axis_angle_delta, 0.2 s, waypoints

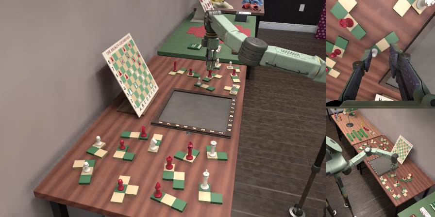R 757 -255 138, -1 0 -100, -46 89 1, 35. Base. Camera 682 1183 731, 19 -83 -53, -97 -23 1

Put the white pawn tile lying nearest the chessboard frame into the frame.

position: 4.0 0.3 -4.3; rotation: 0.02 -0.11 0.99 6.0; gripper: 3.5
